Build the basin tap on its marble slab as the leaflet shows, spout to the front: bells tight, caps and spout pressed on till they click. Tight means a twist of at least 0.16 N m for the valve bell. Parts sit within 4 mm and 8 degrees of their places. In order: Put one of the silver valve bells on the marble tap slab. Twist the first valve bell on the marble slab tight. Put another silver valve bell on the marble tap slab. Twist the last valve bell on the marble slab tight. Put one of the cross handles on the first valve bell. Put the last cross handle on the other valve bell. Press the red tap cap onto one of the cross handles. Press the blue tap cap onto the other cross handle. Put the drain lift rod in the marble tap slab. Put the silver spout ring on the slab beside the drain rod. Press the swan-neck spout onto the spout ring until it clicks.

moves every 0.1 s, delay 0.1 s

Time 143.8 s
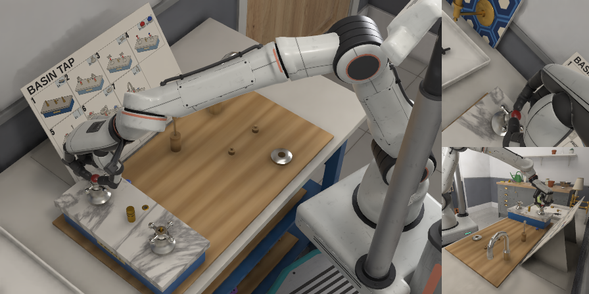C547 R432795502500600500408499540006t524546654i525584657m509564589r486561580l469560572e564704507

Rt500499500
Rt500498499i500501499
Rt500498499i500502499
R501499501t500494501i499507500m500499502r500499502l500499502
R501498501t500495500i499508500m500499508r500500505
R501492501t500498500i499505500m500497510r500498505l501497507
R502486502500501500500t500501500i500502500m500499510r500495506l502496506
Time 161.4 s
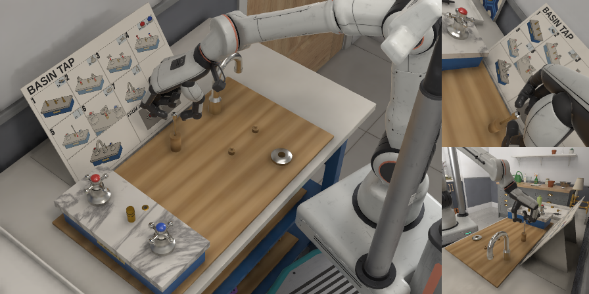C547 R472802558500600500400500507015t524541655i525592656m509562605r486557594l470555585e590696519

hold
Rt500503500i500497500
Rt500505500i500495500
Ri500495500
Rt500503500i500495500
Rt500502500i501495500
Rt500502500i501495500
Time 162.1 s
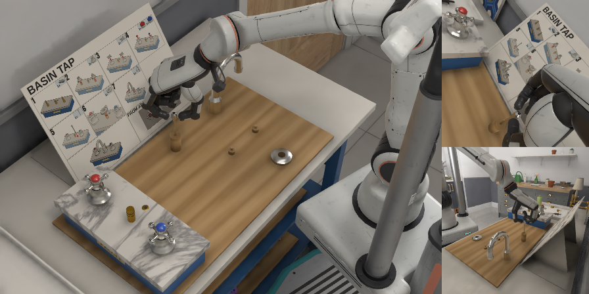C547 R472802558500600500400500507007t524546655i525586657m509562605r486557594l470555585e590696519

Rt500503500i501495500
Rt500504500i500495500
Rt500504500i500495500
Rt500499500i500499500
Rt501503498i501496497m500500499r500501499l500500499
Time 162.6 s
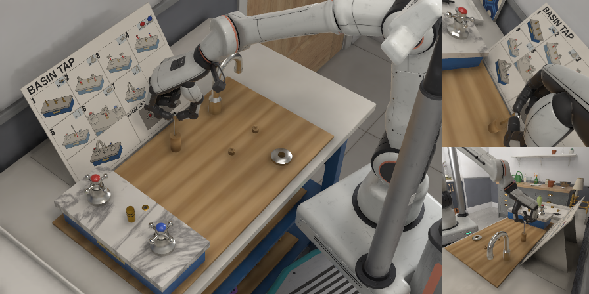C547 R472802558500600500400500507001t524549655i526580658m509562605r486557594l470555585e590695519

Rt501507496i501492495m500500495r500500496l501500496
Rt501511495i502490494r500500496
Rm500500495r500500496l501501496
Rt501511496i502490495m500500496r500500496l501501496
Rt501510496m500500496r500500496
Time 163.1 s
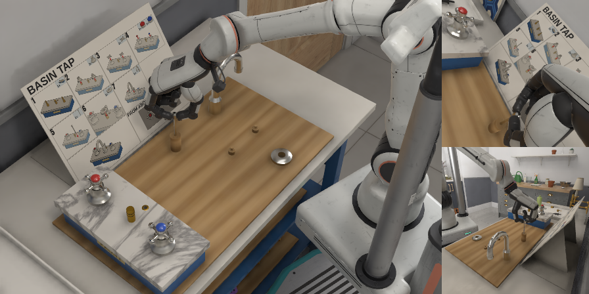C547 R472802558500600500400500507000t525551654i526579656m509562599r486557589l470556580e590696519

Rm500500496r500501496l500501497
R501498500i502489495m500500496r500501496l500501497
R501492500m500500496r499501496l500501497
R501485500m500500496r499501496l500501497
R502477501
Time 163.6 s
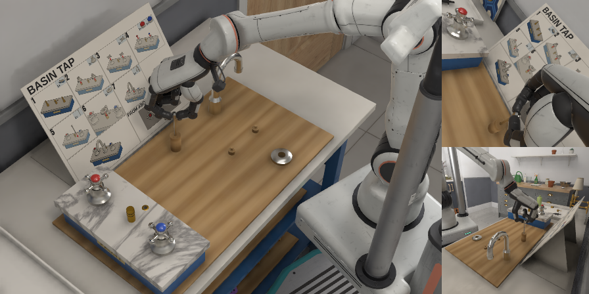C547 R472800558500600500400500507000t525551654i527579657m509562592r486558583l470558574e591695519

R502471500m500501497r500502498l500501498
R500463498
R499461492
R495467476m500501500r499502499l500501500
R491478459
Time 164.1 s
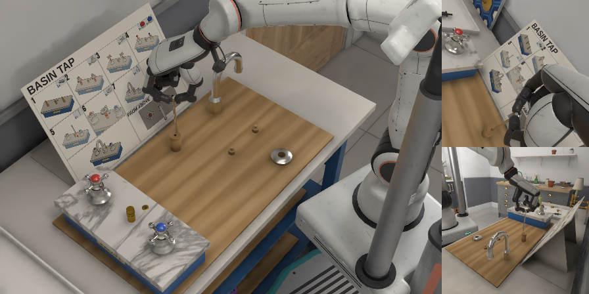C547 R472783555499600501400499508000t524551654i527579657m509563589r486560580l469559572e597695515

R489485449
R489489448
R489490448
R488491447
R489493448
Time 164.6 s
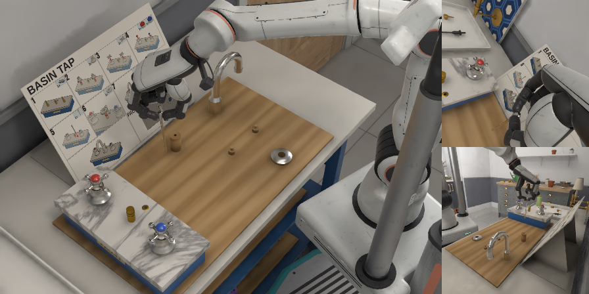C547 R465776528500600501400500508000t524551654i527579657m509564589r485561580l469560572e599695514

R489495448499500500500
R490495452
R491497457
R492499464
R494502471
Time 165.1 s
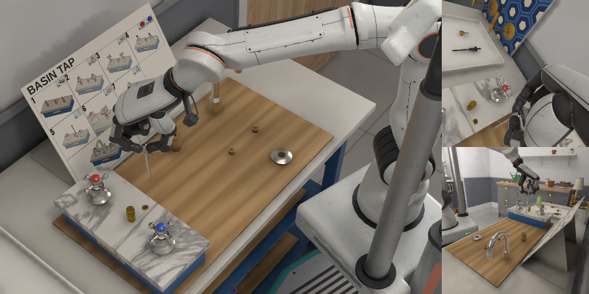C547 R459774502500600501400500508000t524551654i527579657m509564589r485561580l469560572e594695512

R497507480
R499510488
R500506496
hold
R501499501
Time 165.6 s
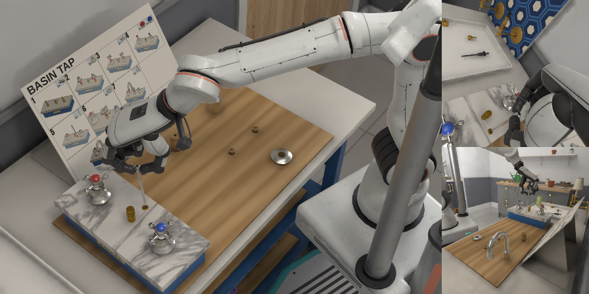C547 R457777494500600500400500508000t524551654i527579657m509564589r485561580l469560572e591695511

hold
R501500501
R501501501
R501502501
hold
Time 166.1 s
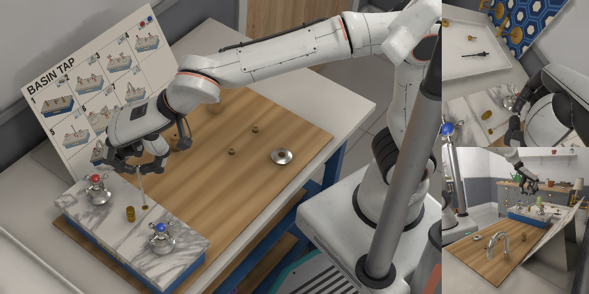C547 R457778494500600500400500508000t524551654i527579657m509564589r485561580l469560572e591695512

hold
hold
R501499500
R502499500
hold
hold
R501499500
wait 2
R500501501
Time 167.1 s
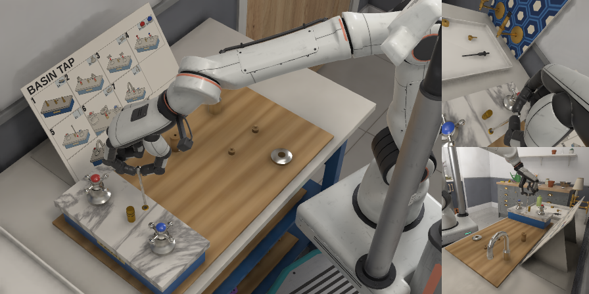C547 R458778494500600500400500508000t524551654i527579657m509564589r485561580l469560572e592695512

R500504501
R500505502
R500505502
R500505502
R501504501
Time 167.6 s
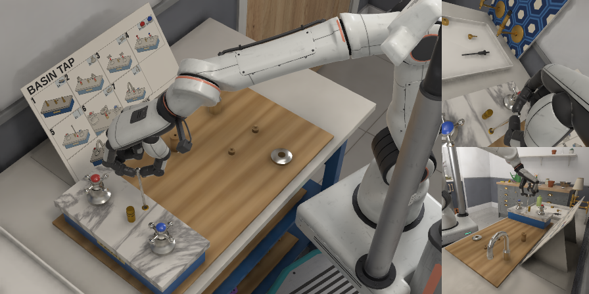C547 R457781494500600500400500508000t524551654i527579657m509564589r485561580l469560572e591695511

R501503501
R501502501
R501502501
R501501500
R501501500
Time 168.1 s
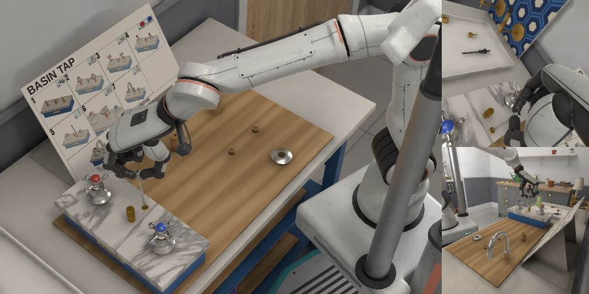C547 R457783495500600500400500508000t524551654i527579657m509564589r485561580l469560572e590695511

R501501500t502509496i501489493
R501502501
R501503501
R501504500
R502503500
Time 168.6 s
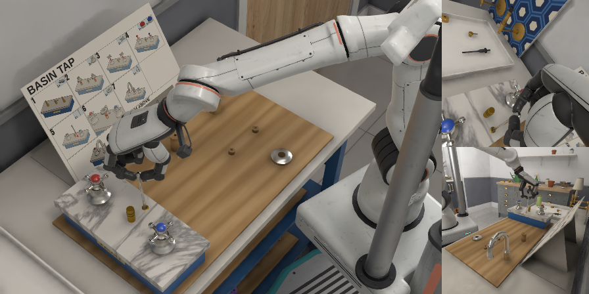C547 R457784495500600500400500508000t525551654i526579656m509564589r485561580l469560572e590695511

hold
R501500501
hold
hold
hold
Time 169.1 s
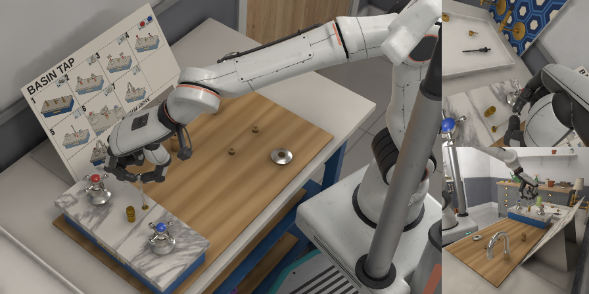C547 R457785495500600500400500508000t525551654i526579656m509564589r485561580l469560572e590695511

R502504500
R502510500
R503516500
R503519500
R503520500
R502519500
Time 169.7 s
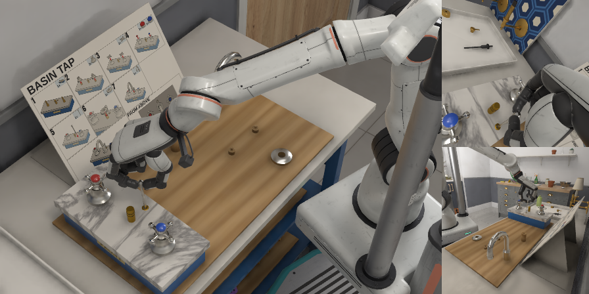C547 R458793494500600500400500508000t525551654i526579656m509564589r485561580l469560572e588696511

R502516501
R502512501
hold
R501501500
R501500500
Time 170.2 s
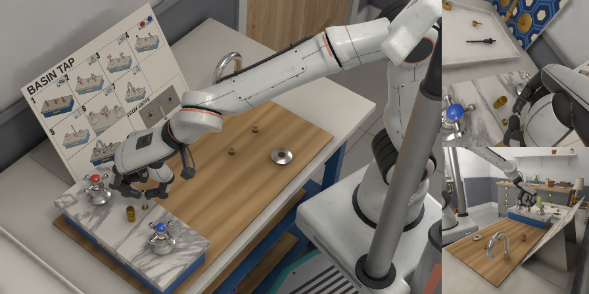C547 R458799494500600500400500508000t525550654i526579656m509564589r485561580l469560572e586696511

hold
Rt501507498i502492496
Rt500502500i500497499
Rt500499500i500501500
Rt500499500
Rt500498500i500502500
Rt500498500i500502500
Rt500494500i499507500m500499502r500499502l500499502
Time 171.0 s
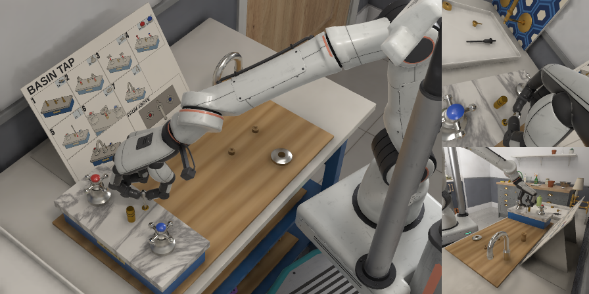C547 R458800494500600500400500508003t525548654i526581656m509564589r485561580l469560572e586696511

Rt499489502i498513500m500499508r500500505l500500504
R501497501t498485502i498516500m500499508r500498505l501498505
R501491501t496484511i497517507m500500509r500497509l502497508
R502483502t497489510i498512508m500499508r500498507l501497506
R508477505500498500500t497497504i498507507m500499507r500499507l500500504
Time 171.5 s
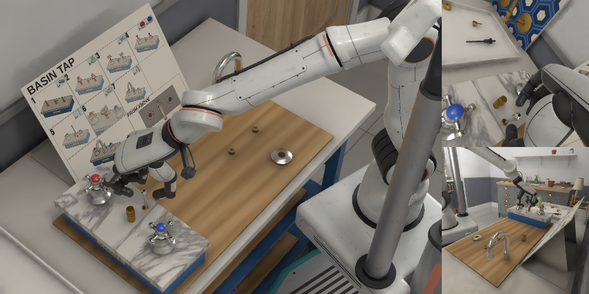C547 R458797495500600500400500508032t522529662i523602661m509563600r486558589l470556580e588696511

R516474510500495500500t498499501r500500503l500500503
R528479518500491500500t499500500r500500502
R536488524500488500500r500500501
R541500528499486500500t502500499l501499501
R542509528499486499500
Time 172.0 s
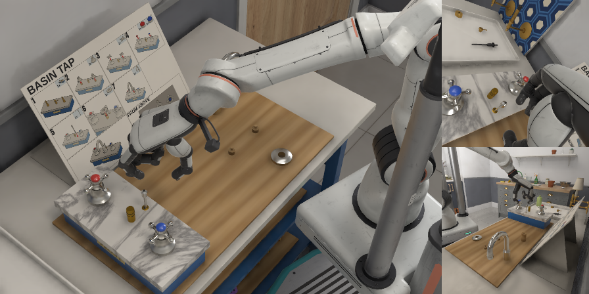C547 R471788503499600500400499493035t520527665i521606666m509562605r486557594l469556584e606695513

R542513529500486499500
R541514528500486499500
R542515529500486498500
R544516529500486498500
R544517529499486499500
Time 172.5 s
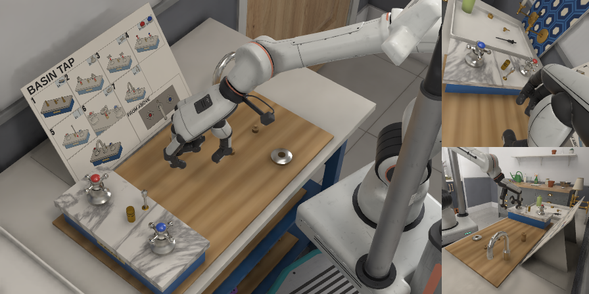C547 R493795518498600501406499467035t522527664i521606666m509562605r486557594l470555585e618696508

R543517529499486498500
R543518529500486498500
R543519529500486498500
R542520529500486498500
R542521529500486497500
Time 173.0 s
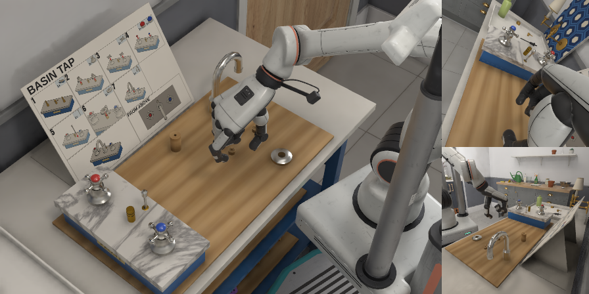C547 R516805534497600500417497444035t522527664i521606666m509562605r486557594l470555585e616696502

R541521528501486497500
R540521526501487497500
R535519523500488497500
R529518520500490497500
R520518513500493497500
